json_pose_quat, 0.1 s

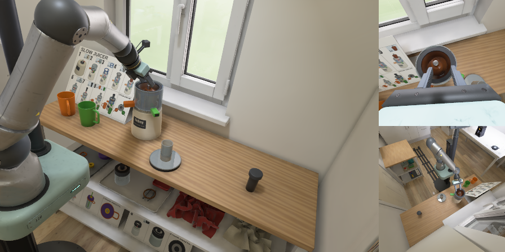R 116 555 289, 13 61 -78, 98 -20 0, 45. Camera 656 -303 749, -29 79 -54, 89 43 14
{"arm": {"position": [0.116, 0.555, 0.289], "rotation": [0.209, -0.731, -0.596, -0.259], "gripper": 0.045}}

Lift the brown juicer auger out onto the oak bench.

{"arm": {"position": [0.100, 0.567, 0.284], "rotation": [0.217, -0.728, -0.594, -0.263]}}
